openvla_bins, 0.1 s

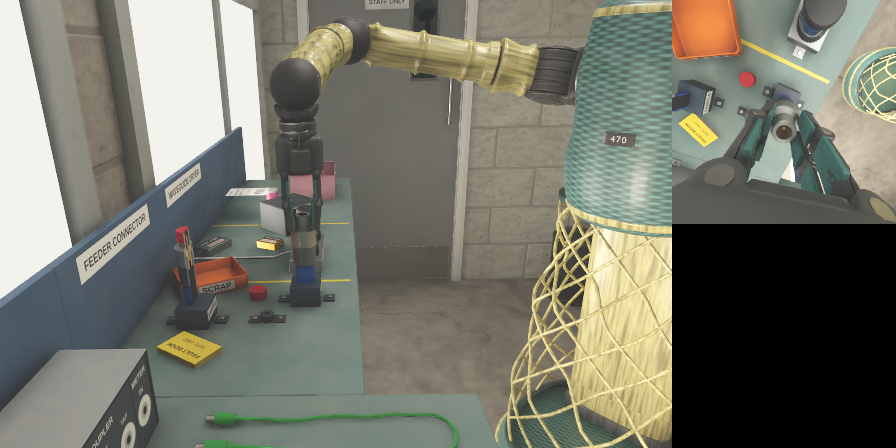R -60 -13 896, 3 94 33, 99 -6 9, 31. Base. Camera 449, -3 -94 -33

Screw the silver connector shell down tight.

128 128 128 128 128 128 85 128 128 128
